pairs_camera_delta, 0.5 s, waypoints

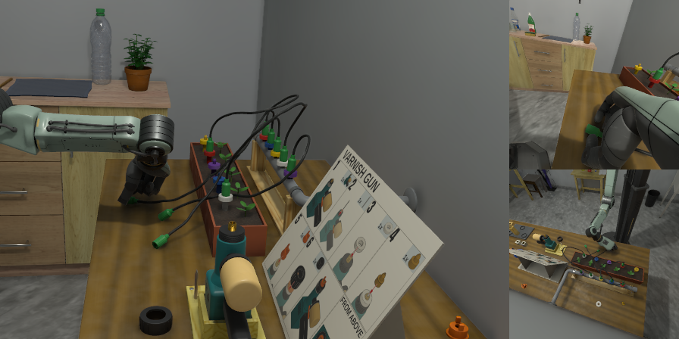R -296 68 1389, -46 80 37, 21 -31 93, 15, tips 22 32 129, 23 81 130, 7 52 89, -13 48 80. Base. Camera 564, 7 -94 -33

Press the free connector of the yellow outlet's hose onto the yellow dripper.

position x=-1 y=+17 z=+10 rotation rx=+0.1 ry=+4.1 rz=+2.5 grip=+1 thumb thumb_x=+0 thumb_y=-1 thumb_z=+0 index index_x=+0 index_y=+0 index_z=+1 middle middle_x=+0 middle_y=+0 middle_z=+0 ring ring_x=+0 ring_y=+0 ring_z=+0 | base forward=+0 left=+0 turn_left=+0.0
